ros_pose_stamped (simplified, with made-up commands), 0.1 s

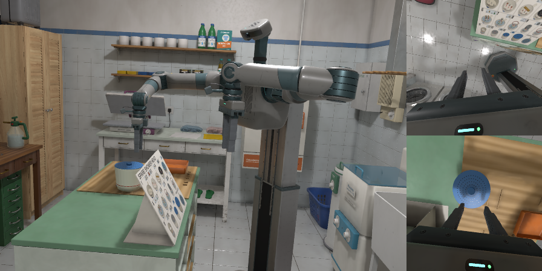R 557 -313 226, 1 0 -100, -50 -87 0, 60. L 439 389 384, 1 0 -100, -18 -98 0, 44. Base. Camera 1065 1411 640, -45 -87 -18, -89 45 5
right_pose: {position: {x: 0.5570, y: -0.3130, z: 0.2258}, orientation: {x: -0.966, y: 0.259, z: -0.005, w: 0.001}}
right_gripper: {position: 0.0603}
left_pose: {position: {x: 0.4385, y: 0.3886, z: 0.3837}, orientation: {x: 0.996, y: -0.088, z: 0.004, w: 0.002}}
left_gripper: {position: 0.0441}
base: {forward: 0.0000, left: 0.0000, turn_left: 0.000}

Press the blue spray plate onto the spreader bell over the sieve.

right_pose: {position: {x: 0.5166, y: -0.3073, z: 0.2422}, orientation: {x: -0.966, y: 0.258, z: -0.001, w: 0.000}}
left_pose: {position: {x: 0.4383, y: 0.3885, z: 0.3835}, orientation: {x: 0.996, y: -0.088, z: 0.003, w: 0.002}}
base: {forward: 0.0000, left: -0.0002, turn_left: 0.000}
